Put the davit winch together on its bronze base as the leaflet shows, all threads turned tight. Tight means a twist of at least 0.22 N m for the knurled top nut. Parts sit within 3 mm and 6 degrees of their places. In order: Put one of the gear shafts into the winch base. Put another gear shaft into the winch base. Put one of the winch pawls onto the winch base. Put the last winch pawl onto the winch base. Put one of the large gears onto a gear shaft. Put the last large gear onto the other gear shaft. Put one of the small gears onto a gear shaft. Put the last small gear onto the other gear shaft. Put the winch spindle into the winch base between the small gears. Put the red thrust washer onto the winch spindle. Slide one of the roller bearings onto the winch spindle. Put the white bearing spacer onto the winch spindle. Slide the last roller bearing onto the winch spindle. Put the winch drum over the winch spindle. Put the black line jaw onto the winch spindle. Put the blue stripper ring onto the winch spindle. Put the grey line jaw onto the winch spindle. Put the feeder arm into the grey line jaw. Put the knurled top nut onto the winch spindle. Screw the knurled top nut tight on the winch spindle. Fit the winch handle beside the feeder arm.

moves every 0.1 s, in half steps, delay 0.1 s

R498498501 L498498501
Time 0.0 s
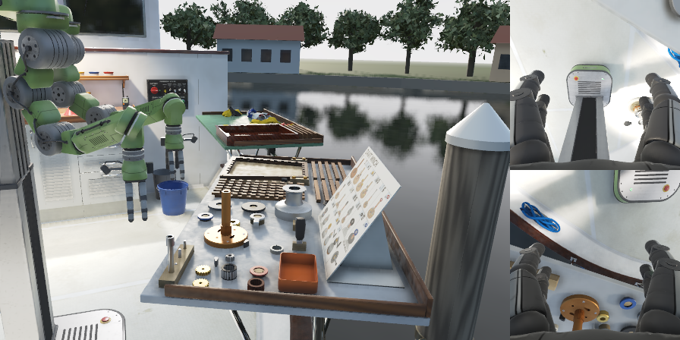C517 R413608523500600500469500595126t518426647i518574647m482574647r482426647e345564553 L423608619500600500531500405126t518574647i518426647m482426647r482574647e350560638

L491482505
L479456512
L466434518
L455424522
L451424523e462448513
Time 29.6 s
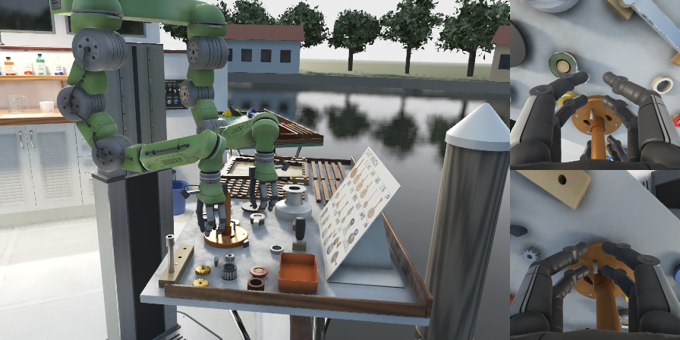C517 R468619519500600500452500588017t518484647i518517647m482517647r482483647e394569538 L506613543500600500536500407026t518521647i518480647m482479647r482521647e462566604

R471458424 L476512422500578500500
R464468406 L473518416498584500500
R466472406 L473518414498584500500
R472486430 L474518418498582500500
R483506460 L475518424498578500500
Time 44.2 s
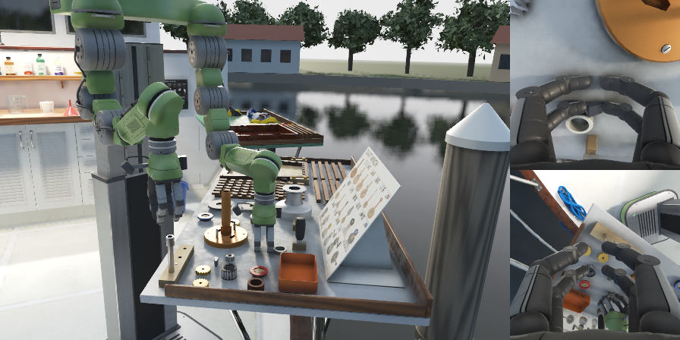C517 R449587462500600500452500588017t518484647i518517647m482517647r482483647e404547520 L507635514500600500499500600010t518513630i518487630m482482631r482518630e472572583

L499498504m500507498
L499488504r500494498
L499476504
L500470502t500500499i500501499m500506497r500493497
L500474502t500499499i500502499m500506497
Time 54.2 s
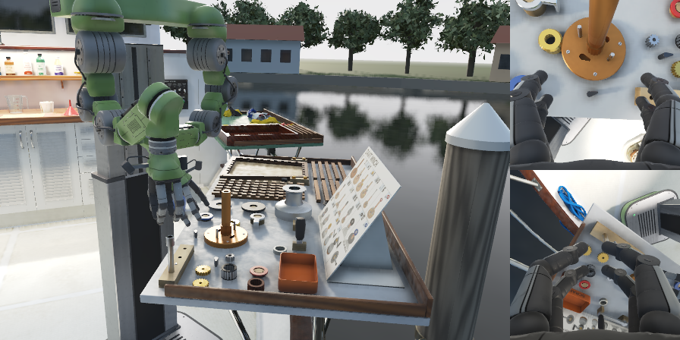C517 R449587462500600500452500588017t518484647i518517647m482517647r482483647e404547520 L456614531549587491505487401113t518563647i518434647m482435647r482564646e455559608

L494508499467432516500t500494500i500511500m500512500r500488500
L494506499467432516500t500495500i500511500m500512500r500487500
L494504499468432517500t500495500i500511500m500512500r500487500
L496506501470430517500t500494500i500511500m500512500r500488500
L496504501473430515500t500493500i500512500m500512500r500488500
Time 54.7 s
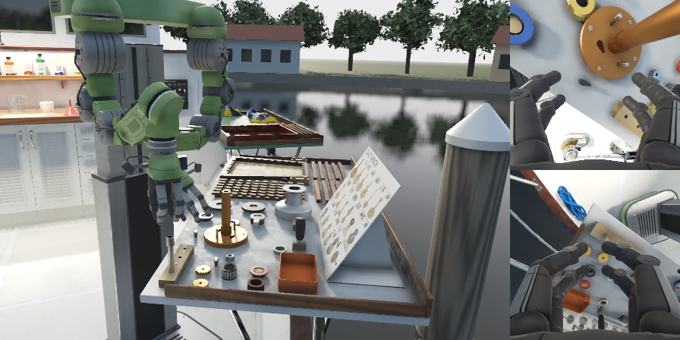C517 R449587462500600500452500588017t518484647i518517647m482517647r482483647e404547520 L455616531541591493563467430087t518554647i518451647m482453647r482546646e455564608

L495504503473428515500t500492500i500512500m500512500r500488500
L494504501475428516500t500491500i500512500m500512500r500488500
L496504501475428514500t500491500i500512500m500512500r500488500
L496504501477428514500t500491500i500512500m500511500r500494500
L497504504479428514500t500490500i500505500m500505500r500495500
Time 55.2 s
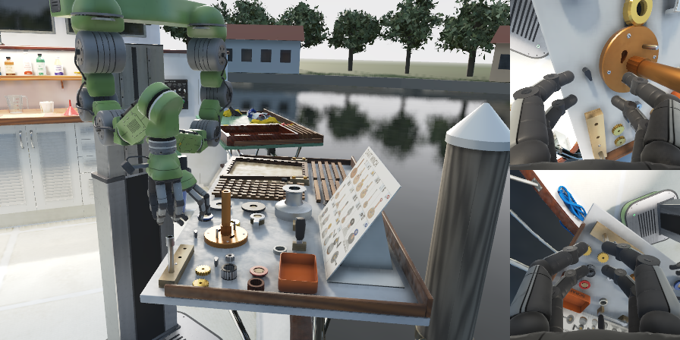C517 R449587462500600500452500588017t518484647i518517647m482517647r482483647e404547520 L453618531533594496593467485059t518542647i518467647m482468647r482531647e455567607

L498502502481426515500t500488500i500505500m500504500r500496500
L498502502481426513500t500488500i500504500e500504498
L496504501481426513500t500497499i500508499m500507499r500494499
L497504504483426513500t500498500i500502500m500501500r500499500
L498504502486424512500t500498500
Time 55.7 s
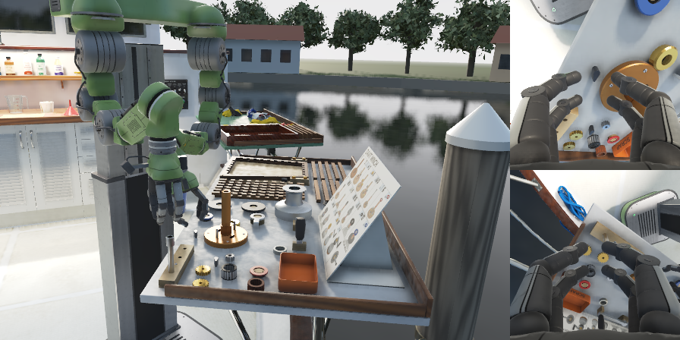C517 R449587462500600500452500588017t518484647i518517647m482517647r482483647e404547520 L452619531522597498581483557037t518529647i518476646m482476646r482524646e455570607

L498502502488424512500
L498504502488424512500
L500504502490424510500
L500502502492428509500
L500502502494430509500
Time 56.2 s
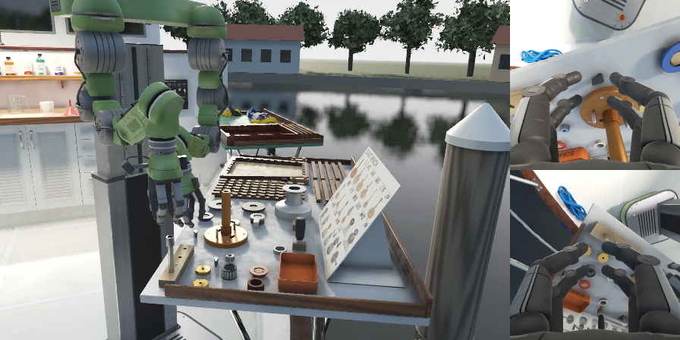C517 R449587462500600500452500588017t518484647i518517647m482517647r482483647e404547520 L452620531514599500528496596035t518526647i518475647m482474647r482525646e455573605

L500504502494434509500
L500504502494440509500
L498508502497456506500
L497512504497472504500
L500510502
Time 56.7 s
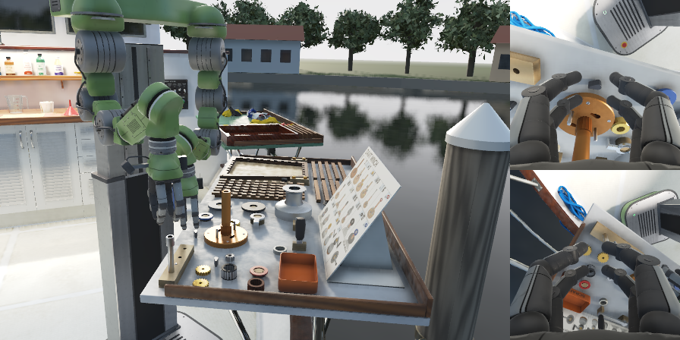C517 R449587462500600500452500588017t518484647i518517647m482517647r482483647e404547520 L451622531507600501482500598035t518526647i518475647m482474647r482525646e455575605

L500504502500496500500
hold
hold
L498514502500502500500
L496530501498502500500
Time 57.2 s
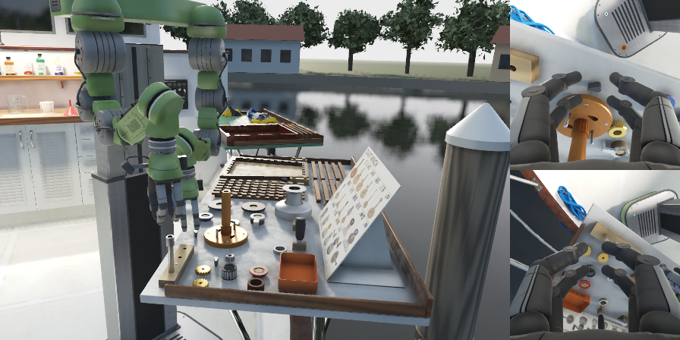C517 R449587462500600500452500588017t518484647i518517647m482517647r482483647e404547520 L451624531507600502481500598035t518526647i518475647m482474647r482525646e455576605

L498532502498502500500
L498524502t500497500i500503500m500503500r500498500
L499514504t500491500i500509500m500509500r500492500
L499506504t500487500i500512500m500512500r500488500
L500502502t500488500i500512500m500512500r500488500
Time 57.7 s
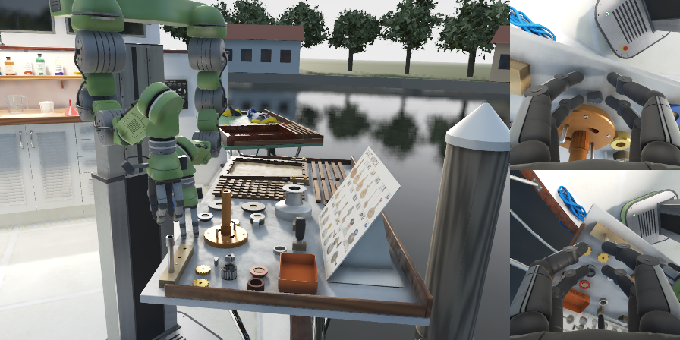C517 R449587462500600500452500588017t518484647i518517647m482517647r482483647e404547520 L451629531507600501482500598025t518520647i518479647m482479647r482521647e455577606

Lt500498499i500504499m500504499r500497499
Lt500497497i500508496m500510495r500491496
Lt500492495i500514492m500518491r500482492
Lt500488494i500517491m500522489r500478490
Li500512494r500478490
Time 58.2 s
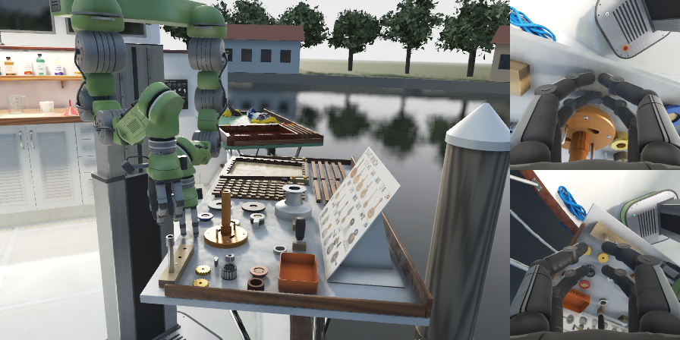C517 R449587462500600500452500588017t518484647i518517647m482517647r482483647e404547520 L451630531507600501482500598000t518508643i518496641m482484646r482518646e455577606

Lt500497499i500504498m500517493r500482493
Lt500504502i500495503m500507498r500492498
Lt500508503i500490504m500503500r500497499
Lm500503499
Lt500498499i500502499m500512496r500488496
Lt500489495i500514493m500520491r500480491
